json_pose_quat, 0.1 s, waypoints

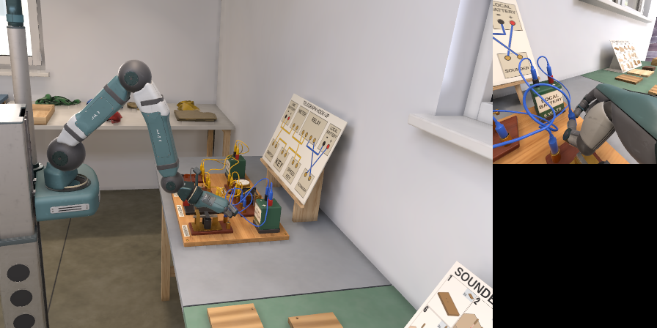R 571 -172 83, 67 26 -70, 44 -89 10, 2, tips 19 34 107, 18 56 108, 6 45 62. Base. Camera 38 -1443 755, 39 86 -33, 92 -39 7
{"arm": {"position": [0.571, -0.172, 0.083], "rotation": [0.044, -0.892, -0.229, -0.388], "gripper": 0.002, "thumb": [0.019, 0.034, 0.107], "index": [0.018, 0.056, 0.108], "middle": [0.006, 0.045, 0.062]}, "base": [0.000, 0.000, 0.000]}

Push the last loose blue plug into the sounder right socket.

{"arm": {"position": [0.570, -0.172, 0.078], "gripper": 0.000, "thumb": [0.021, 0.053, 0.095], "index": [0.022, 0.039, 0.096], "middle": [0.006, 0.045, 0.063]}, "base": [0.000, 0.000, 0.001]}
